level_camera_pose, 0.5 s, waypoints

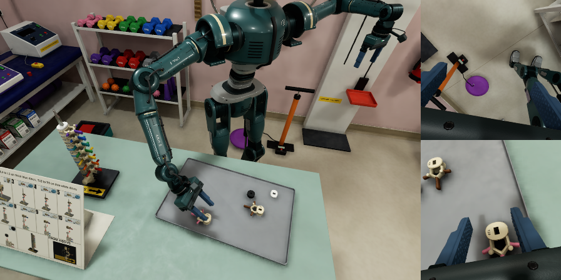R 7 760 411, 66 71 -26, -37 0 -93, 52. L 731 474 1015, 0 100 -1, -87 0 -49, 110. Base. Camera 840, 2 70 71, 100 -2 0
R502690353566571474463500407052 L683619504500600499413500451110 B500500500

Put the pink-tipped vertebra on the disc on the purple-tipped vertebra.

R502704352566571475465500406052
